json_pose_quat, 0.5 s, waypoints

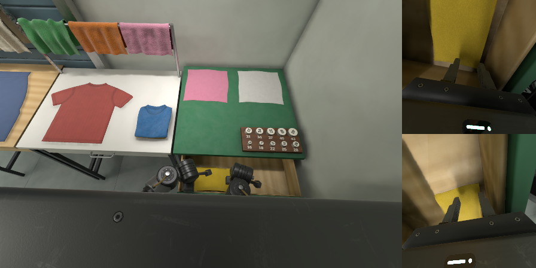R 297 -145 711, 0 0 -100, -100 1 0, 42. L 300 60 711, 0 0 -100, -100 1 0, 42. Base. Camera 115 2 1563, 48 2 -88, 4 -100 0
{"right": {"position": [0.297, -0.145, 0.711], "rotation": [0.001, -0.702, 0.712, -0.002], "gripper": 0.042}, "left": {"position": [0.300, 0.060, 0.711], "rotation": [0.001, -0.702, 0.712, -0.002], "gripper": 0.042}, "base": [0.000, 0.000, 0.000]}

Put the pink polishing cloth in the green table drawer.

{"right": {"position": [0.320, -0.143, 0.826], "rotation": [0.006, -0.704, 0.710, -0.008]}, "left": {"position": [0.323, 0.062, 0.827], "rotation": [0.009, -0.702, 0.712, -0.007]}}
